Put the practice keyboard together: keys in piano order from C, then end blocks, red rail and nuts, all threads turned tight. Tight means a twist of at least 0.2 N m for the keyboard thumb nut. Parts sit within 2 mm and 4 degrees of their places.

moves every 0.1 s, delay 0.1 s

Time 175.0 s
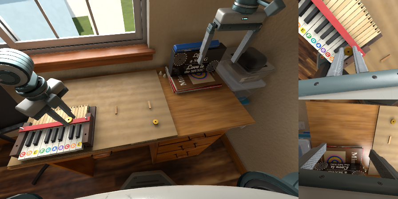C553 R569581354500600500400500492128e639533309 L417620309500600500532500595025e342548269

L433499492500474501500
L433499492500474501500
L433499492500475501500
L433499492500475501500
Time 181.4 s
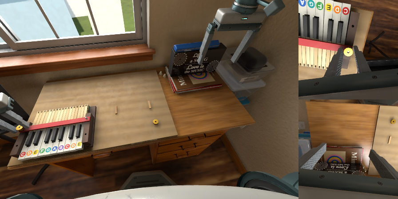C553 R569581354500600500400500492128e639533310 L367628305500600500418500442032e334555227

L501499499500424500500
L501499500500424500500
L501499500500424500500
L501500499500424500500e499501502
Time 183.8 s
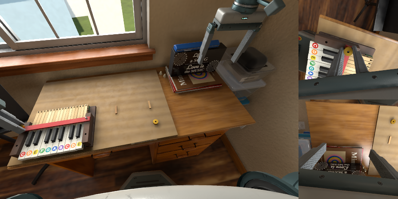C553 R569581354500600500400500492128e639533310 L367628305500600500444500583025e334555227

L500499499500572500500
L500499499500575500500e499501502
L500499499500575500500
L500499500500576500500e499501502
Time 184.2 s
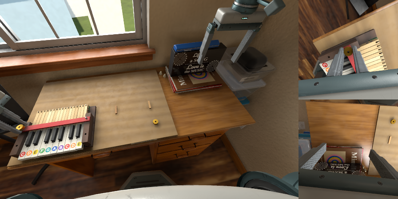C553 R569581354500600500400500492128e639533310 L367628305500600500520500598025e334555226

L500499500500576501500e499501502
L500499500500576501500e499501502
L500498500500576501500e499501502
L500498500500576500500e499501502
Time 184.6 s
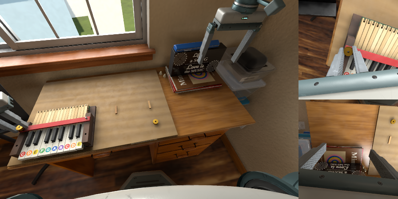C553 R569581354500600500400500492128e639533310 L367628305500600500587500550025e334555226

L501498500500576500500e499501502
L501498500501576500500e499501502
L501498500501576500500e499501502
L501498500501576500500e499501502
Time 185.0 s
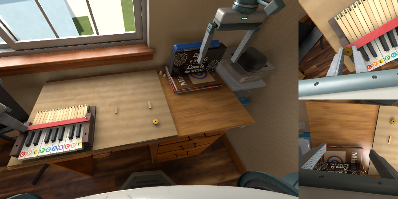C553 R569581354500600500400500492128e639533310 L367628305500600500595500468025e334555226

L501498500501576500500e499501502
L501498500501575500500
L501498500501575500500
L501498499501576500500
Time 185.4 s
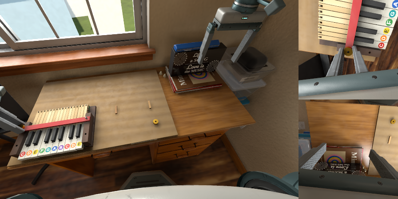C553 R569581354500600500400500492128e639533310 L367628305501600500539500408025e334555226

L501498499500576500500
L501498499500576500500
L501498499500576500500
L501498499501576500500
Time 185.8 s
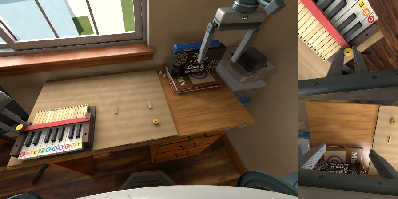C553 R569581354500600500400500492128e639533310 L367628305501600500456500410025e334555226

L501498499501576500500
L501498499501576500500
L501498499500576500500
L501498499500569500500
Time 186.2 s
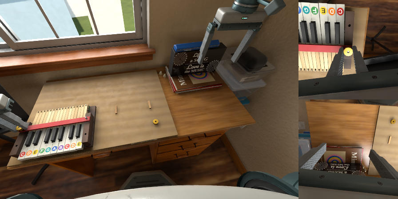C553 R569581354500600500400500492128e639533310 L367628305500600500403500474025e334555226

L501498499500547500500
L501498499500525500500
hold
hold
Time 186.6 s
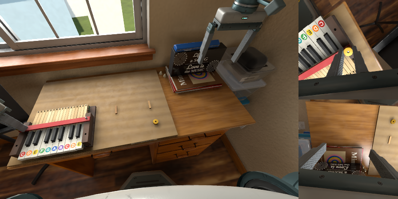C553 R569581354500600500400500492128e639533310 L367628305500600500403500525025e334555227

hold
L501498499500476500500
L501498499500453500510
L501498499500434500507
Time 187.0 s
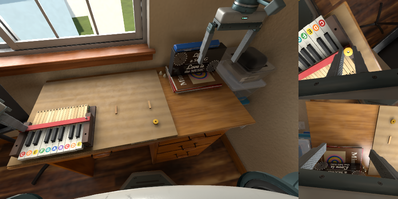C553 R569581354500600500400500492128e639533310 L367628305500600500401500514025e334555227

L501498499500427500500
L500499499500425500500
L500499500500424500500
L500499499500424500500
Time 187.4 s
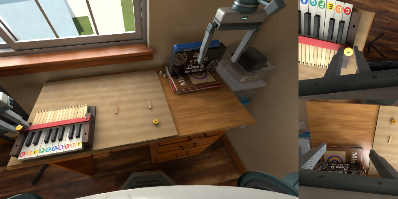C553 R569581354500600500400500492128e639533310 L367627305500600500421500439032e334554227

L501499499500424500500
L501499499500424500500
L501499499500425500500
L501499500501425500500
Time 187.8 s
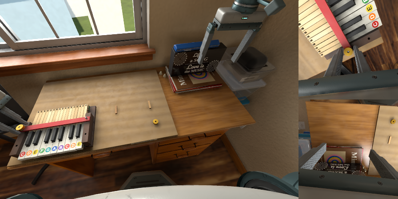C553 R569581354500600500400500492128e639533310 L367627305500600500494500400032e334554227

L501499499501424500500
L500499499500424500500
L500499499500424500500
L500499499500424500500
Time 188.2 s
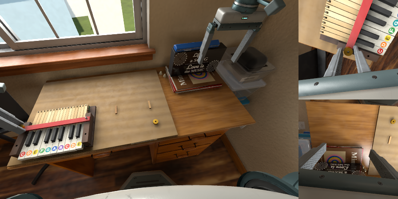C553 R569581354500600500400500492128e639533310 L367627305500600500571500430032e334554226

L501499499500424500500
L501499499500424500500
L501499499500425500500
L501499499500425500500
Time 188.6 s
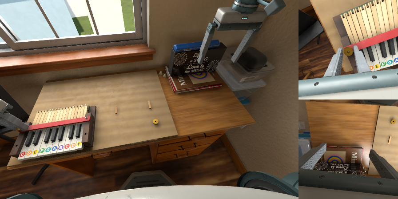C553 R569581354500600500400500492128e639533310 L367627305500600500600500507032e334554226

L501499499500425500500
L501499499500424500500
L500499499500424500500
L500499499500424500500
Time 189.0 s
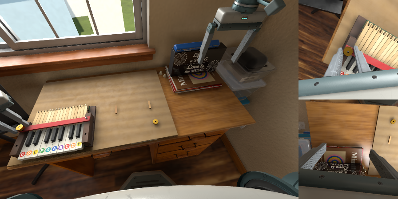C553 R569581354500600500400500492128e639533310 L367627305500600500561500579032e334554226

L500499499500424501500
L501499499500424501500
L501499499500424500500
L501498499500426500484
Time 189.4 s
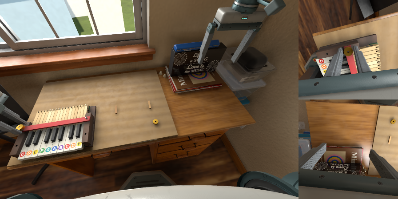C553 R569581354500600500400500492128e639533310 L367628305500600500480500598032e334554227

L500498499500458500500
L500499499500504500500
L501499499500544500500
L501499499500566500500
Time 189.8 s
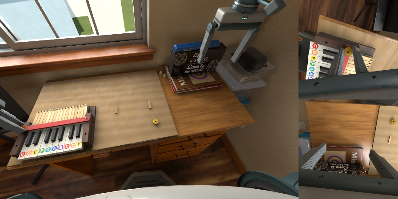C553 R569581354500600500400500492128e639533310 L367627305500600500446500584024e334554227

L501499499500573500500
L501499500500575500500
L501499500500576500500
L500498500500576500500
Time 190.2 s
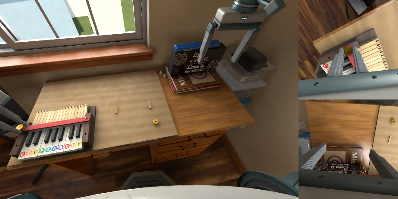C553 R569581354500600500400500492128e639533310 L367628305500600500523500597024e334554227

L500498499500576500500
L500498499500576500500
L501498499501576500500
L501498499501576500500
